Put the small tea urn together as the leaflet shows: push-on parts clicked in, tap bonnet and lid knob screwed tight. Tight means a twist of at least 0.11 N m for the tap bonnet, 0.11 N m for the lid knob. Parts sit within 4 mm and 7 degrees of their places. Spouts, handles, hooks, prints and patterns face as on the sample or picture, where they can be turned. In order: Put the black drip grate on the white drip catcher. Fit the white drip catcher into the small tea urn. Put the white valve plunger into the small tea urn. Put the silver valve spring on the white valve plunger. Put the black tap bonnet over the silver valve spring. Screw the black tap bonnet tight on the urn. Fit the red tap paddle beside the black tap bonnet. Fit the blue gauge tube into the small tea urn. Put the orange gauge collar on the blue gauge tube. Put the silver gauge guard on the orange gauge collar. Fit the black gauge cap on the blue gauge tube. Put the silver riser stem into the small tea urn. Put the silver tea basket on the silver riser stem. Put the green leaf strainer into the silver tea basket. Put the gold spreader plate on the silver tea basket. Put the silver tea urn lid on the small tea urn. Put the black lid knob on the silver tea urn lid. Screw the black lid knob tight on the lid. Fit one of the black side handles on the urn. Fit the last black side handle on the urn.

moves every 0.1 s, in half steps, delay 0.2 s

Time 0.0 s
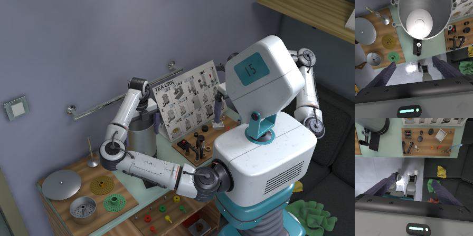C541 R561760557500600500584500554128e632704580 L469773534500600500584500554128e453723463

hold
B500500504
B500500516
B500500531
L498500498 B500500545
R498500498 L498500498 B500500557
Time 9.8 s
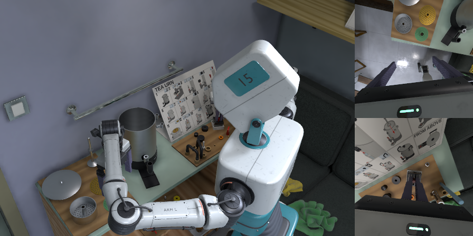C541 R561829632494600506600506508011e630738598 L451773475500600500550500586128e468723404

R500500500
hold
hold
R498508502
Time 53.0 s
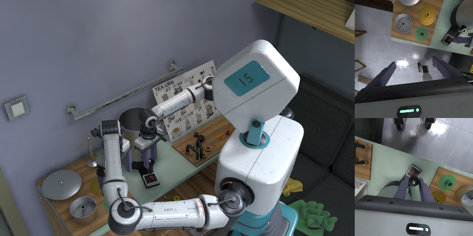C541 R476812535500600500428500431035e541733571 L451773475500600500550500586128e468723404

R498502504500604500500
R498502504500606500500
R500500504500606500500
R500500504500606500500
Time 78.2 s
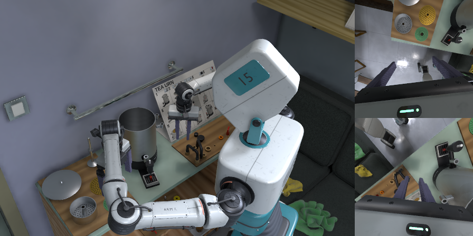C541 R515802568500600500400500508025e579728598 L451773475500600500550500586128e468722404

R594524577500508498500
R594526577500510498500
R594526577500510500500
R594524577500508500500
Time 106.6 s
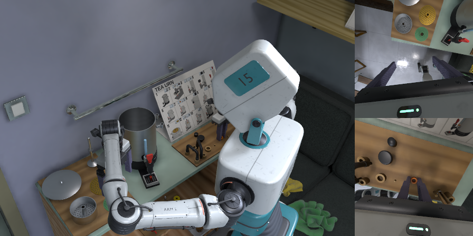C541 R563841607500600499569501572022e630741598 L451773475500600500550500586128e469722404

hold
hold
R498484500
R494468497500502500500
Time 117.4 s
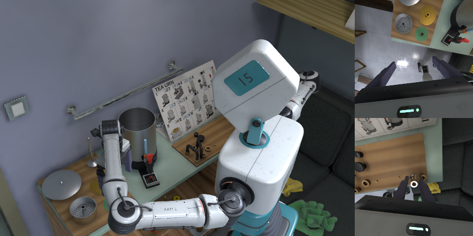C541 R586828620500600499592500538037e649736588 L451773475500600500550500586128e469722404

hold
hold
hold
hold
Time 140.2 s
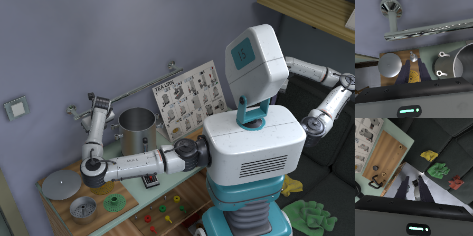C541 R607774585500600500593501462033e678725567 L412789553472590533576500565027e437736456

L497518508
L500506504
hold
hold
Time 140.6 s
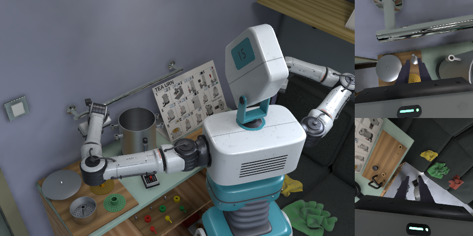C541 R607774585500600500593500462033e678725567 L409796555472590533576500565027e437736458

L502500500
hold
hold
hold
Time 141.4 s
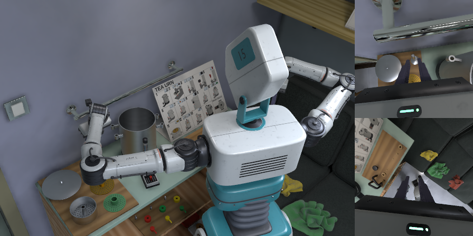C541 R607774585500600500593500462033e678725567 L409797556471590533576500565027e437736458

L484554520
L484550518
L488536515
L493522509
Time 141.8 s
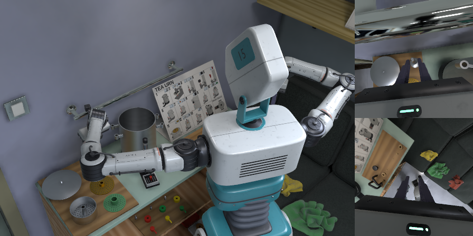C541 R607774585500600500593500462033e678725567 L405808559471590533576500565027e436737463

L496510504
hold
hold
L500500500500500500473
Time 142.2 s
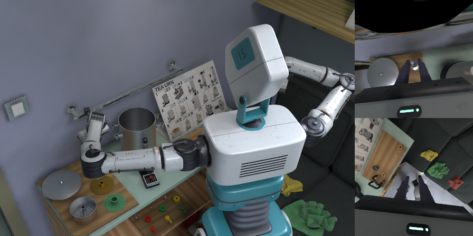C541 R607774585500600500593500462033e678725567 L404813561471590533576500565027e435737466

hold
hold
hold
hold
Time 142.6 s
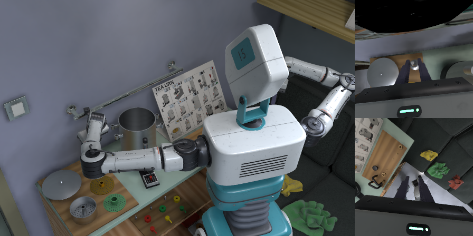C541 R607774585500600500593500462033e678725567 L404813561471590533576500565021e435737466

hold
hold
hold
L502484500
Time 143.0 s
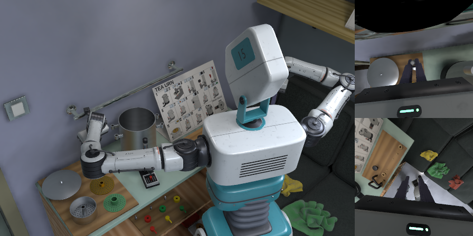C541 R607774585500600500593500462033e678725567 L404813561471590533576500565011e435737466

L502462500
L502428500
L504400500
L510384499
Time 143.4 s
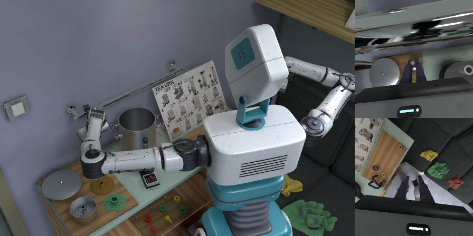C541 R607774585500600500593500462033e678725567 L404807561471590533576500565011e435737465

L516380498
L527380497
L537382496500498500500
L551390496
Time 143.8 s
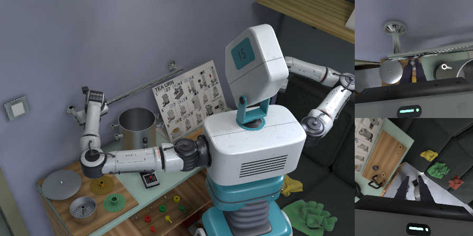C541 R607774585500600500593500462033e678725567 L407782561471590533576500565011e435735465

L567398494
L581408495
L589416500e500472538
L591420513e502462553
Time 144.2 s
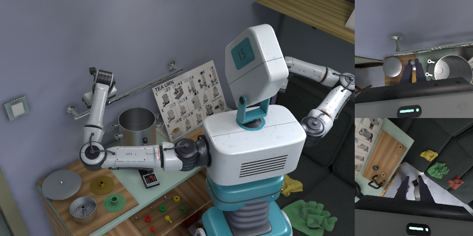C541 R607774585500600500593500462033e678725567 L419758559471590533575500566011e435732469

L592420525
L588420537
L583426546e524432573
L580450554e530424554
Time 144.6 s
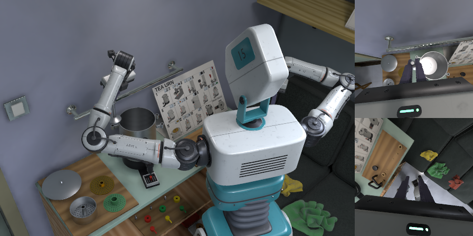C541 R607774585500600500593500462033e678725567 L439740562471590533575500566011e435724481

L574484553502498500500e530434538
L554544541e512474516
L531594526e494516499
L513614512
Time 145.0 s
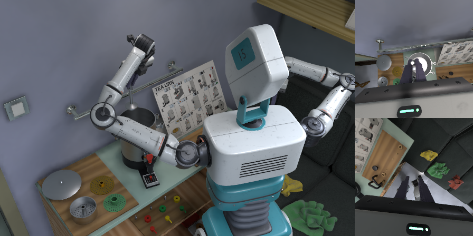C541 R607774585500600500593500462033e678725567 L456733573470590532574501567011e442709495

L504610502
L502602498
L502598498
L500596500
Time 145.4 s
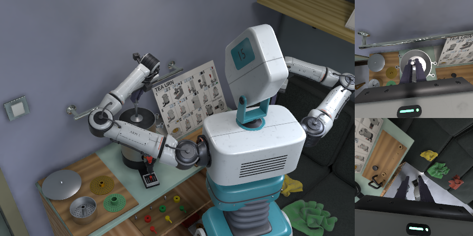C541 R607774585500600500593500462033e678725567 L459756576471590533575500567011e439715494

L500590500
L500570500
L500546498
L500522498
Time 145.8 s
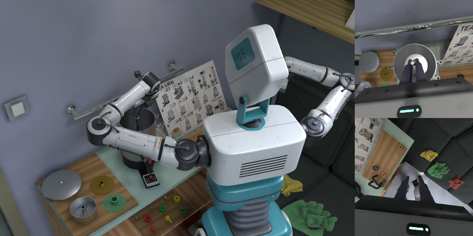C541 R607774585500600500593500462033e678725567 L459777576471590533575500567011e437723492

hold
hold
hold
hold
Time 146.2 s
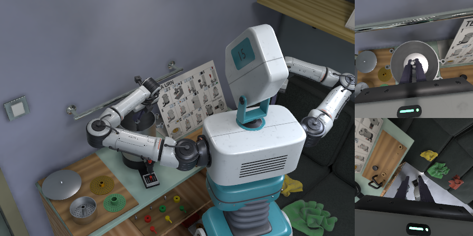C541 R607774585500600500593500462033e678725567 L459781576471590533575500567011e437726491

hold
hold
L500512500
L500528500
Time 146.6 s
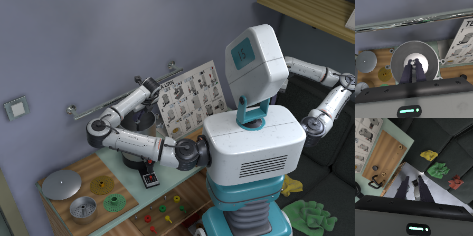C541 R607774585500600500593500462033e678725567 L459781576471590533575500567011e437726491

L498550500
L500564500
L500556500
L500538500
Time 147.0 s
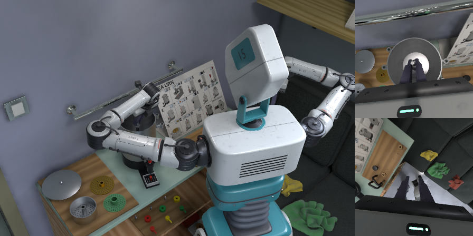C541 R607774585500600500593500462033e678725567 L459789576471590532575500567011e436728491

L500524500
L500518500
L500512500
L500508500
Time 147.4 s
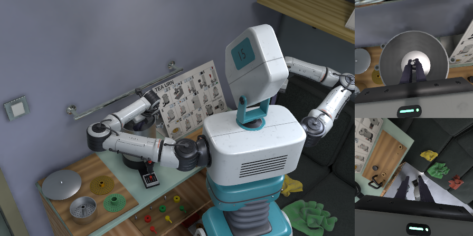C541 R607774585500600500593500462033e678725567 L459797576471590533575500567011e436731492

L500508500
L500508500
hold
hold
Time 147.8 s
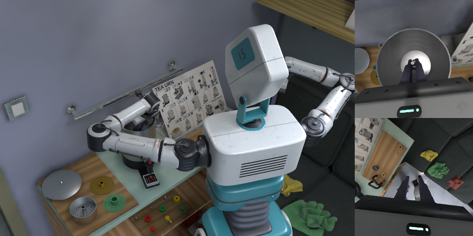C541 R607774585500600500593500462033e678725567 L459799576471590533575500567011e436731492

L500500500500500500510
hold
hold
hold
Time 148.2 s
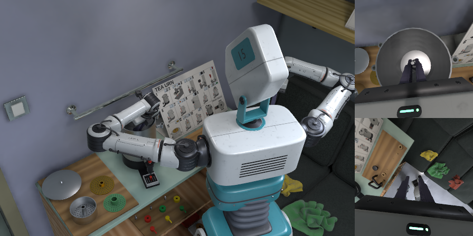C541 R607774585500600500593500462033e678725567 L459800576471590533575500567011e436732492

hold
hold
L500484500
L500466500
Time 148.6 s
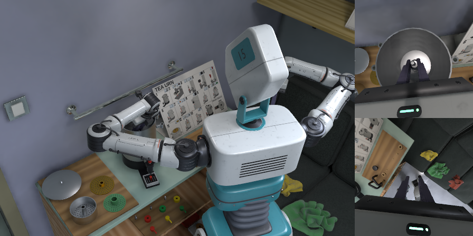C541 R607774585500600500593500462033e678725567 L459800576471590533575500567021e436732492

L500442498
L500424500e502472498
L500414500498498500500e504466502
L497414494496494498500
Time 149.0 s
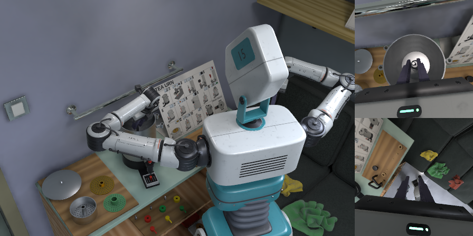C541 R607774585500600500593500462033e678725567 L459790576471590533575500567021e436730491

L482426466491486491500
L464444433486478484500
L450482412486478484500
L443516401487480488515
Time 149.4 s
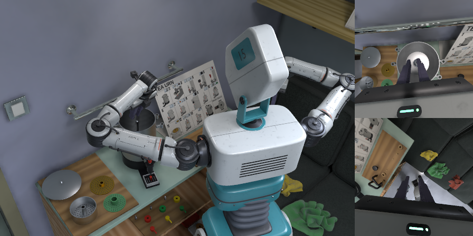C541 R607774585500600500593500462033e678725567 L456773571473593526569500572021e437724490

L441536400491484491500
L443546403493488491500
L445554405493490493500
L445558407493490493500
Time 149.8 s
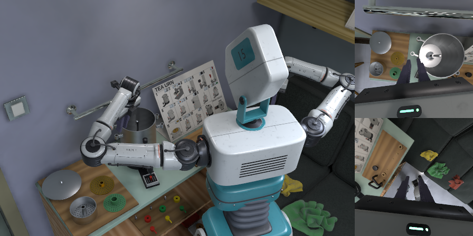C541 R607774585500600500593500462033e678725567 L444777549479597516559499581029e435730473

L444558409495490493500
L446560409496492496500
L448562409496492496500e537532422
L448562411495492493500e538532430
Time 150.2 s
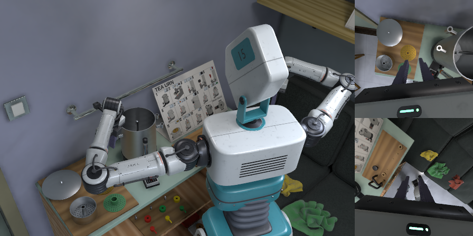C541 R607774585500600500593500462033e678725567 L431789529484598511553499585036e439738451

L446564413495492493500e540528436
L448566413495490493500
L450566414495488493500
L452568416495488491500
